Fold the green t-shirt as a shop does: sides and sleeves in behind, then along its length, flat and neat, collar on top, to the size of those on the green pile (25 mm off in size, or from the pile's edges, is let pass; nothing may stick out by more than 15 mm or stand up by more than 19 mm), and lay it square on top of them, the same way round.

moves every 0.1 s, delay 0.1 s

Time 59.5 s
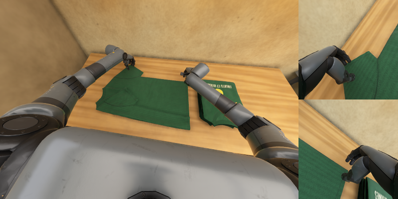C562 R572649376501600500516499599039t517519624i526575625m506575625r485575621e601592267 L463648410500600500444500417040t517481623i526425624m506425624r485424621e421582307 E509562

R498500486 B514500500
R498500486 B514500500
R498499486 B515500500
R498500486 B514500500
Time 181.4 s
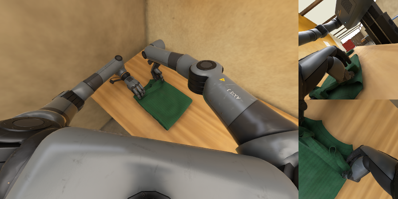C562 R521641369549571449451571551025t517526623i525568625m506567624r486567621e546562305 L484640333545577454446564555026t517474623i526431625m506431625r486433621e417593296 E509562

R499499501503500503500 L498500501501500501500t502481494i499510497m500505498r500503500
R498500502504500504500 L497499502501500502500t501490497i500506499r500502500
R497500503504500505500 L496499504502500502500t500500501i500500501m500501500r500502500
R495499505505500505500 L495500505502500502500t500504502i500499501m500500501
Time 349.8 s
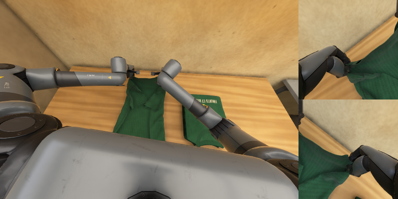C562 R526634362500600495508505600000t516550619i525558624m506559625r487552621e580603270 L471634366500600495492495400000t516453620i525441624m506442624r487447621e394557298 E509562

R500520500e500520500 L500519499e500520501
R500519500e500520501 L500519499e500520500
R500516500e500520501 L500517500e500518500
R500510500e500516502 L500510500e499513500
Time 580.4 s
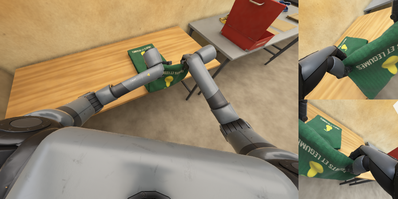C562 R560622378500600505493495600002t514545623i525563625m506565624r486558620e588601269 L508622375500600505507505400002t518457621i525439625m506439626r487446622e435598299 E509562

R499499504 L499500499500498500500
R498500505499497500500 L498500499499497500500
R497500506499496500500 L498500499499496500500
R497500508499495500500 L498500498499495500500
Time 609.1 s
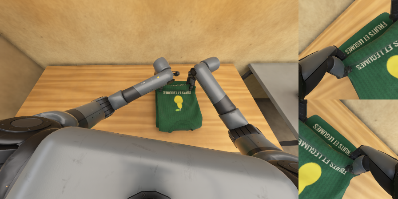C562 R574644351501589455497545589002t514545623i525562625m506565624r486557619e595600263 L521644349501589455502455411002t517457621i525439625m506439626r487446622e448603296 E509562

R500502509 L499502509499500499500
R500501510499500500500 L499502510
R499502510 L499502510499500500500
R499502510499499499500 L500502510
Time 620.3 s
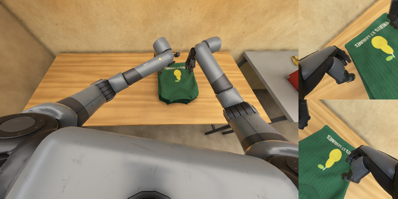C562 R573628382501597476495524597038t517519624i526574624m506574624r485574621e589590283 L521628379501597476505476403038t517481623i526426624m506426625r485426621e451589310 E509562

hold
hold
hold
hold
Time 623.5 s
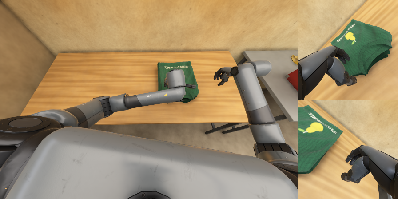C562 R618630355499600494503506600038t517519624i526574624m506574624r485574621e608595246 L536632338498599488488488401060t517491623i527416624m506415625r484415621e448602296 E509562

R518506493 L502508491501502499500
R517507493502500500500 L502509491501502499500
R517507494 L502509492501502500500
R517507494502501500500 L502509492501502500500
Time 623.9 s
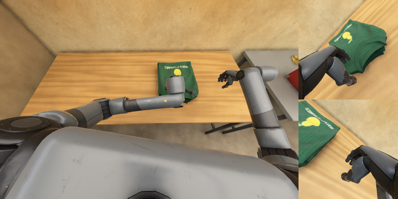C562 R626632352500600497503503600038t517519624i526574624m506574624r485574621e610595242 L537635334499599489485489402060t517491623i527416624m506415625r484415621e447604294 E509562

R516506495502501500500 L501509494501502500500
R510504496501500500500 L500506496501501500500
hold
R500500500
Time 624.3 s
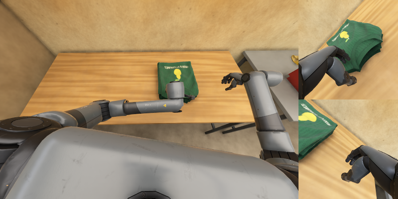C562 R632635350499600500503500600038t517519624i526574624m506574624r485574621e610595240 L538639331498600491483491402060t517491623i527416624m506415625r484415621e446605293 E509562

hold
L499499501500501500500t500502500i500498500m500498500r500498500
L493497503501505499500t500508500i501492500m500493500r499492500
L486494506503510499500t500510500i501490500m500490500r499490500e476495505
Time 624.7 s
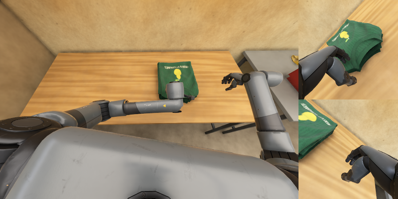C562 R632635350500600499503501600038t517519624i526574624m506574624r485574621e610595240 L537639331499600491481491402062t517492624i527414625m506414625r484414621e446605293 E509562

L483494507503512498500e472493506
L483495507502512498500
L483496507502511498500
L484497507503512498500
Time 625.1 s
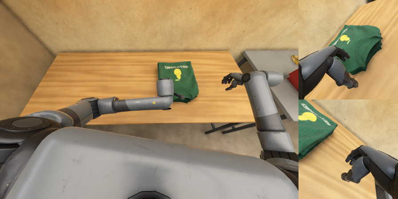C562 R632635350500600499503501600038t517519624i526574624m506574624r485574621e611595240 L530636334500600496464496407080t517501623i528406625m506405625r483405621e435602295 E509562

L484497507503512499500
L484497507503512499500
L484498507503512498500
L485499507503512498500
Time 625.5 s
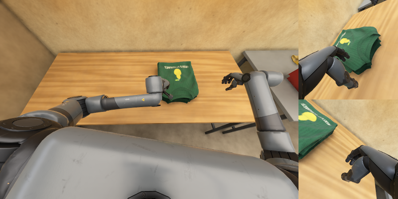C562 R632635350500600499503501600038t517519624i526574624m506574624r485574621e610595240 L523635338502600501447501415080t517502623i528405625m506405625r483405621e423598294 E509562

L485499507503511498500
L486499507502511498500
L486500507502512498500
L486500507503512498500
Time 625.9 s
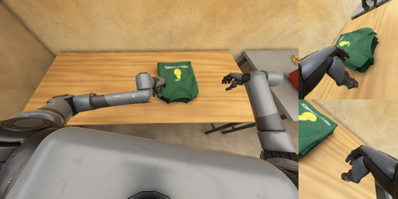C562 R632635350500600499503501600038t517519624i526574624m506574624r485574621e610595240 L517634341505600504433506426080t517502623i528405625m506405625r483405621e413593293 E509562

L485501507503512498500
L485502508502513497500e480479501
L485503509501513497500
L484504509501513497500
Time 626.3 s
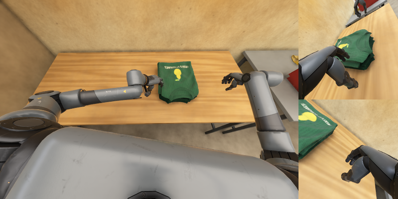C562 R632635350500600499503501600038t517519624i526574624m506574624r485574621e610595240 L511635344510599507420512441080t517502623i528405625m506405625r483405621e404586293 E509562

L484505508501513496500
L484505508501513496500
L485506508502513496500
L487507508502513496500
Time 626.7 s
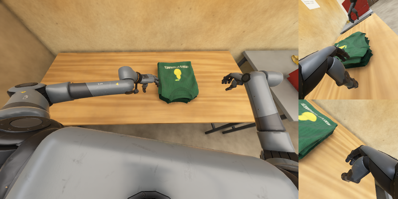C562 R632635350500600499503501600038t517519624i526574624m506574624r485574621e610595240 L504637348516598506411517458080t517502623i528405625m506405625r483405621e398575294 E509562

L489508507501513497500
L490508507501513497500
L492508506501513497500
L495508505502512497500
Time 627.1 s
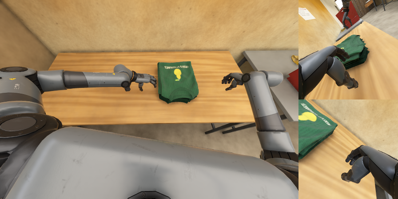C562 R632635350500600499503501600038t517519624i526574624m506574624r485574621e610595240 L500641351523597505405523477080t517502623i528405625m506405625r483405621e397563300 E509562

L499508502501509497500e506506504
L499509500500506498500e505511501
L500510501500505498500e505514499
L500512501500505499500
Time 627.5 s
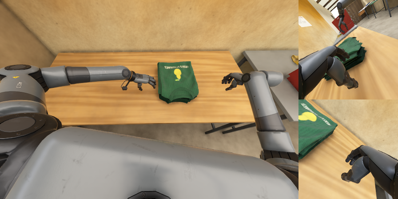C562 R632635350500600499503501600038t517519624i526574624m506574624r485574621e610595240 L499645352527596503404527489080t517502623i528405625m506405625r483405621e400563303 E509562

L500513501500505499500
L500514501499504498500
L499515501499504498500
L499514500500504498500
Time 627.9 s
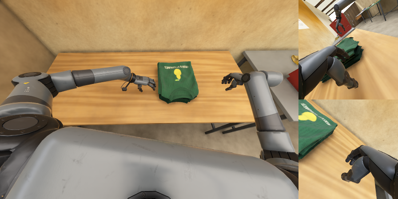C562 R632635350500600499503501600038t517519624i526574624m506574624r485574621e610595240 L499651353530595501405530496080t517502623i528405625m506405625r483405621e402571302 E509562

L500508500
L500503500
L500500500
hold
hold
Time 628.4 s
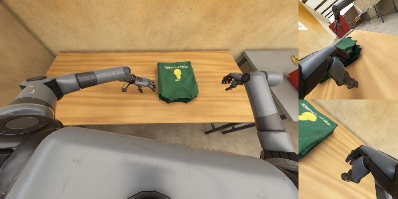C562 R632635350500600499503501600038t517519624i526574624m506574624r485574621e610595240 L499654353531595500405531499080t517502623i528405625m506405625r483405621e404575301 E509562

L503501500
L506502500
L508502500
L508501499
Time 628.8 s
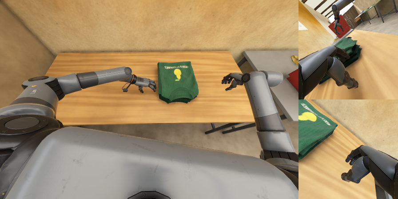C562 R632635350500600499503501600038t517519624i526574624m506574624r485574621e610595240 L501655353531595500405531499080t517502623i528405625m506405625r483405621e405575302 E509562

L507501499
L506500500501500501500
L505500500
L504500499500500500500
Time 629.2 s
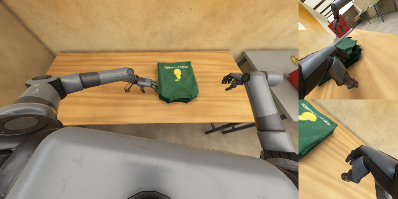C562 R632635350500600499503501600038t517519624i526574624m506574624r485574621e610595240 L504655353530595501405530499080t517502623i528405625m506405625r483405621e407576303 E509562

L504500500
L504500500
L505500500
L505499500e502497504
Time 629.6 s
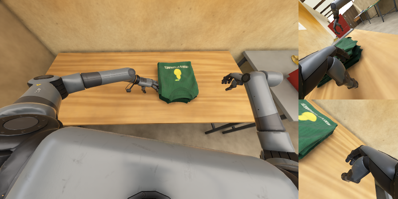C562 R632635350500600499503501600038t517519624i526574624m506574624r485574621e610595240 L506655353530595500405530499080t517502623i528405625m506405625r483405621e408576304 E509562

L504499500
L504500500
L504499500
L503499500
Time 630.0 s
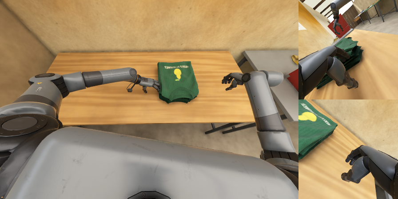C562 R632635350500600499503501600038t517519624i526574624m506574624r485574621e610595240 L508654353530595501405530499080t517502623i528405625m506405625r483405621e409575305 E509562

L503499499
L503499499
L503499500
L503499500
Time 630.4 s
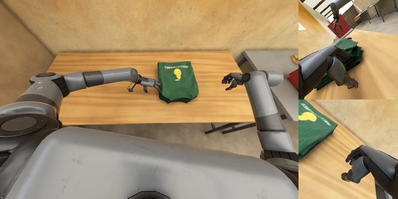C562 R632635350500600499503501600038t517519624i526574624m506574624r485574621e610595240 L509654352530595501405530499080t517502623i528405625m506405625r483405621e410575306 E509562

L502499500
L502499500
L501498500
L501498500
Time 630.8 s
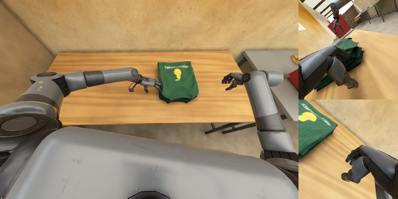C562 R632635350500600499503501600038t517519624i526574624m506574624r485574621e610595240 L510654353530595500405530499080t517502623i528405625m506405625r483405621e410575306 E509562

hold
hold
hold
L497500501
L494500501
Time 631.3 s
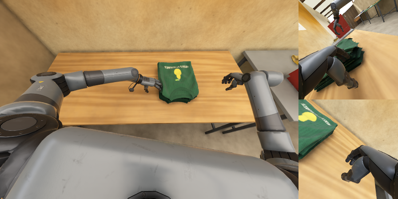C562 R632635350500600499503501600038t517519624i526574624m506574624r485574621e610595240 L510653353530595501405530499080t517502623i528405625m506405625r483405621e410575306 E509562

L492500500
L492500499
L493500500
L493500500
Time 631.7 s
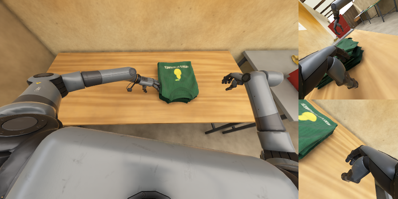C562 R632635350500600499503501600038t517519624i526574624m506574624r485574621e610595240 L507653353530595501405530499080t517502623i528405625m506405625r483405621e408575305 E509562

L493500500
L493500500
L493500500
L493500500
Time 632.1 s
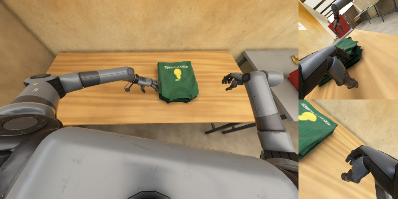C562 R632635350500600499503501600038t517519624i526574624m506574624r485574621e610595240 L504653353530595501405530499080t517502623i528405625m506405625r483405621e407575304 E509562

L493500500
L493499500
L492499500500500499500
L493500501
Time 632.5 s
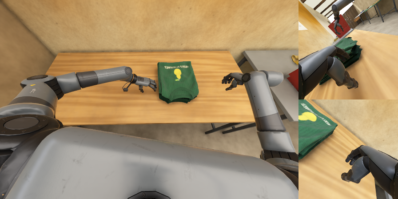C562 R632635350500600499503501600038t517519624i526574624m506574624r485574621e610595240 L501653353531595501405531499080t517502623i528405625m506405625r483405621e405574302 E509562

L496501500
L499500500
hold
hold
L501493498500500501500e498490504
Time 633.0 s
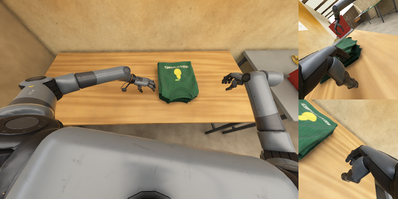C562 R632635350500600499503501600038t517519624i526574624m506574624r485574621e610595240 L499653353531595501405531499080t517502623i528405625m506405625r483405621e404575301 E509562

L502486496500500502500
L503484495500500503500
L504485494500500503500
L505486494500500502500
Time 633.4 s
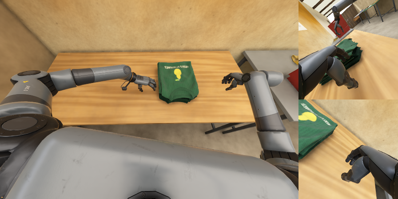C562 R632635350500600499503501600038t517519624i526574624m506574624r485574621e610595240 L500648351528596501404528499080t517502623i528405625m506405625r483405621e403570303 E509562

L506488493500500502500
L506490493500500502500
L508492493500500502500
L510495491499501503500
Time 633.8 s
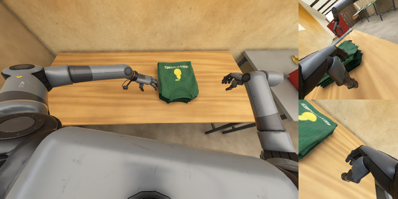C562 R632635350500600499503501600038t517519624i526574624m506574624r485574621e610595240 L502643348525597501403525499080t517502623i528405625m506405625r483405621e402564304 E509562

L512496490
L516497487500500502500
L520497486500500503500
L523497485500500502500e512494511
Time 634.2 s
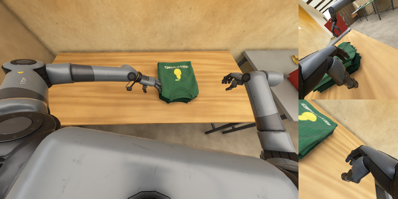C562 R632635350500600499503501600038t517519624i526574624m506574624r485574621e610595240 L508641343521598500402521499080t517502623i528405625m506405625r483405621e403561307 E509562

L523497485500500502500
L522497486501500502500
L521498486500500502500
L518499489500500502500
